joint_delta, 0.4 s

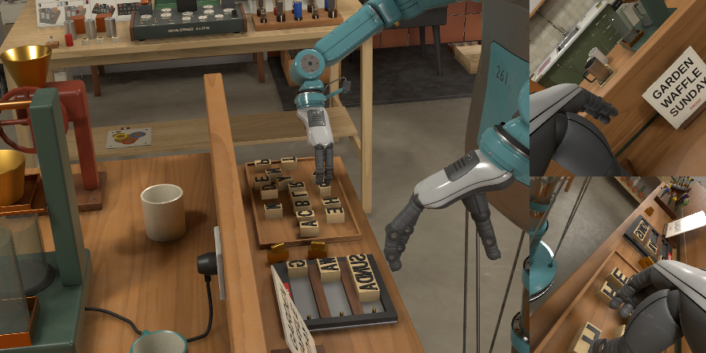R joints 2 74 -27 95 108 -56 -84, 313 -398 63, -1 -4 -100, 20 98 -4, 40, tips 15 19 124, 21 75 125, 4 74 125. L joints 52 84 -43 126 74 -65 28, 416 340 312, 0 0 -100, -97 26 0, 96, tips 15 12 123, 21 -106 124, 4 -106 125. Torso joints 444. Base. Camera 834 1122 853, -23 -87 -44, -96 28 -5

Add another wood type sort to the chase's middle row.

R499485508443538444388501t500500500i500500500m500500500 L501499500500499499501500 B500500500
